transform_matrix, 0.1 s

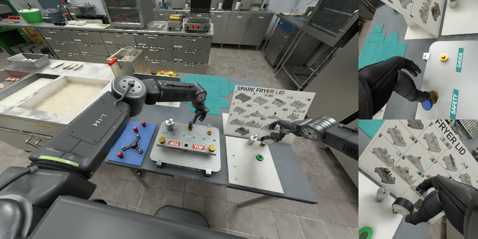R 553 -402 930, 0 0 -100, 100 1 0, 61, tips 12 3 104, 20 76 105, 5 76 105, -8 33 56, -18 33 50. L 588 -13 913, -28 24 -93, -71 60 37, 48, tips 13 -9 105, 20 -70 105, 5 -69 105, -8 -34 55, -18 -33 49. Base. Camera 132 11 1437, 64 12 -76, 18 -98 0
right matrix: -0.010 1.000 0.002 0.553 1.000 0.010 0.002 -0.402 0.002 0.002 -1.000 0.930; gripper: 0.061; thumb: 0.012 0.003 0.104; index: 0.020 0.076 0.105; middle: 0.005 0.076 0.105; ring: -0.008 0.033 0.056; little: -0.018 0.033 0.050
left matrix: -0.645 -0.713 -0.277 0.588 -0.764 0.598 0.241 -0.013 -0.006 0.367 -0.930 0.913; gripper: 0.048; thumb: 0.013 -0.009 0.105; index: 0.020 -0.070 0.105; middle: 0.005 -0.069 0.105; ring: -0.008 -0.034 0.055; little: -0.018 -0.033 0.049
base: 0.000 0.000 0.000

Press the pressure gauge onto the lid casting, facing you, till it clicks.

right matrix: -0.010 1.000 0.003 0.553 1.000 0.010 0.003 -0.402 0.003 0.003 -1.000 0.930; thumb: 0.012 0.002 0.104
left matrix: -0.624 -0.754 -0.205 0.577 -0.782 0.597 0.182 0.001 -0.015 0.274 -0.962 0.931; gripper: 0.059; thumb: 0.005 0.000 0.103; middle: 0.005 -0.070 0.105; ring: -0.009 -0.034 0.055; little: -0.018 -0.033 0.050
